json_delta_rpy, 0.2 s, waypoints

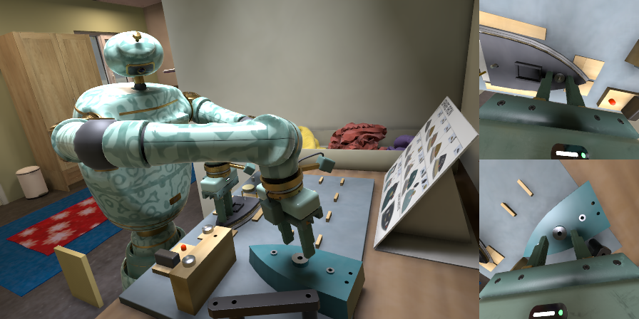R 681 -240 905, 8 15 -99, 87 -50 0, 44. L 437 -105 852, 0 0 -100, -1 -100 0, 26. Base. Camera 824 -659 1226, -48 82 -31, 88 46 -13

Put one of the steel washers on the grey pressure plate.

{"right": {"position": {"x": -0.2, "y": 0.1, "z": 0.0}}, "left": {"position": {"x": -0.2, "y": 0.4, "z": 5.4}, "rotation": {"roll": 0.3, "pitch": 0.3, "yaw": 0.0}, "grip": 0.25}, "base": {"forward": -0.1, "left": 0.2, "turn_left": 0.0}}
